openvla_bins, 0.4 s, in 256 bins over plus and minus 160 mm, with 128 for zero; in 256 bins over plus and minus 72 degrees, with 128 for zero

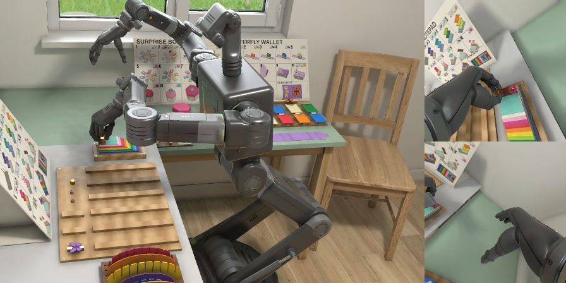R -390 -305 2055, -10 86 50, -94 8 -33, 96, tips 15 -12 123, 21 106 124, 4 106 125, -13 107 122, -28 104 102. L -387 -15 1919, -11 86 50, 89 -14 43, 11, tips 15 -33 124, 24 -58 126, 7 -60 126, -10 -40 66, -21 -39 60. Base. Camera 1060, 10 -86 -50

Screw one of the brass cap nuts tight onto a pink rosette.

128 128 128 128 128 128 255 128 128 128 128 128 128 128 128 128 128 128 128 128 128 128 128 129 128 122 180 158 0 129 124 126 128 132 126 128 129 127 128 129 126 128 128 126 128 128 128
